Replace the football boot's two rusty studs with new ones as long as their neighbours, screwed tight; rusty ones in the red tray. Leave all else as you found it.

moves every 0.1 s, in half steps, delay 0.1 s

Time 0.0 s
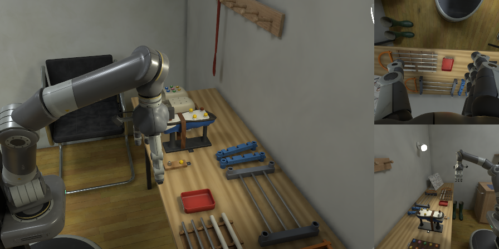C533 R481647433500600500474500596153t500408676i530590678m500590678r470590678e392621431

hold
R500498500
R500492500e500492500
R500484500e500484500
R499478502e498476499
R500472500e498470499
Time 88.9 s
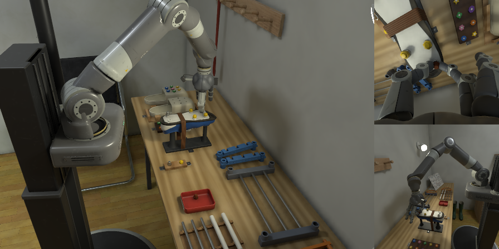C533 R526687577500600501507499600010t500482675i530598675m500515677r470598675e490560505

R499498497498398499500
R499498497498396499500
R499498497500398500500e522516478
R499498497500400500500
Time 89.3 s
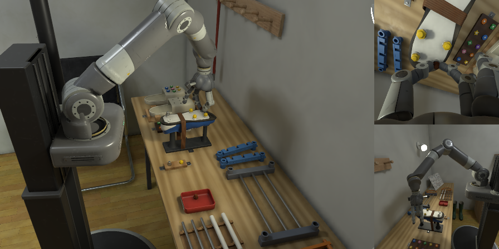C533 R526687577500600500433500575010t500482675i530598675m500515677r470598675e495563501

R501498498498402499500
R501498498498402499500
R501498498500418500500
R501498498500456500500
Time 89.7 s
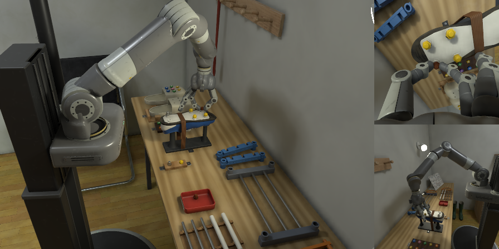C533 R526687577500600500400500509010t500482675i530598675m500515677r470598675e499566497

Rt500516494m500476489
R501498498500504500500t500503499m500495499
Rt500499500m500501500
R501498498t500498500m500502500
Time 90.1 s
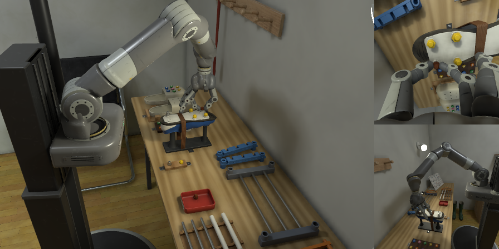C533 R526687577500600500400500499012t500481675i530598675m500516678r470598675e500567496

R501498498500518500500t500497499m500503499
R498498499500556500500t500495500i500505497m500505500r500505497
R498498499500586500500t500494500i500515491m500506500r500515491
R499498502500598500500t500496501i500516490r500516490e485486512
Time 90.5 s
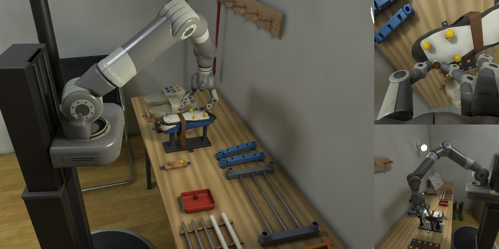C533 R526687577500600500404499528020t500477675i530600674m500520677r470600674e499566497

R500498500498602499500i500516489r500516489
R501500498498602499500i500514489r500514489
R499498502500602500500i500511491r500511491
R498498499500602500500
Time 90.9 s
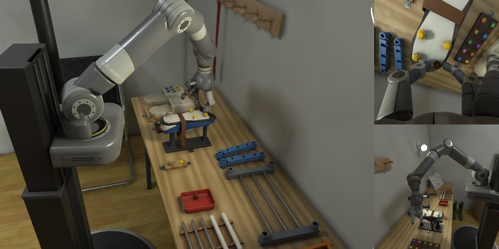C533 R526687577500600500452500588027t500474676i530619662m500524678r470619662e495563501

R501500498500602500500i500504497r500504497
R500500500500602500500e483490513
R500500500500602500500
R500500500500602500500
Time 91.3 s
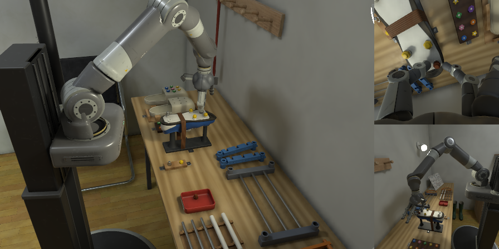C533 R526687577500600500529500596027t500474676i530625657m500524678r470625657e490560505

R498498499501602498500
R498498499500602500500
R500500500500602500500
R502500501500602500500
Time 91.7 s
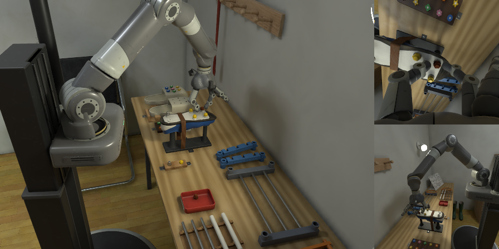C533 R526686577500600500589500546027t500474676i530625657m500524678r470625657e485558510

R500500500500602500500
R498500499500600500500
R498500499500600500500e481494519
R500498500500602500500
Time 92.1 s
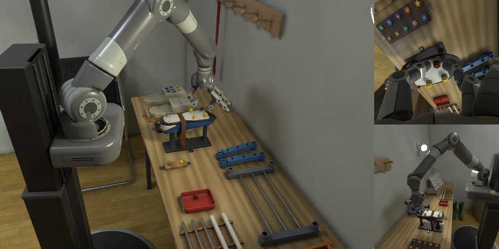C533 R526687577500600500595500469027t500474676i530625657m500524678r470625657e480556515

R501498498498602499500
R500500500498602499500
R500500500501602498500
R500500500501602498500
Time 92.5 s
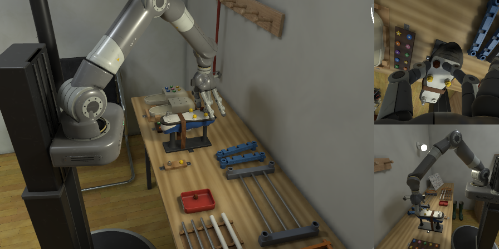C533 R526687577500600500544500410027t500474676i530625657m500524678r470625657e475555520

R500500500500602500500
R500500500500600500500e480504521
R500500500500588500500t500505500m500496500
R501502498500554500500
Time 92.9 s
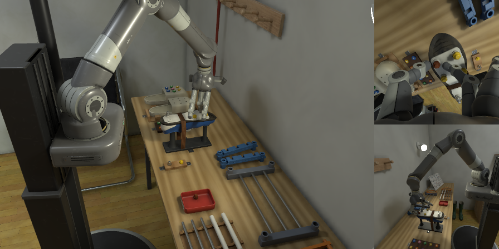C533 R526686577500600500461500408026t500475676i530625657m500524678r470625657e468556526

R501504498498522499500m500496500
Rt500505500m500496500
R500500500500500500500t500504500m500496500
Rt500504500m500496500
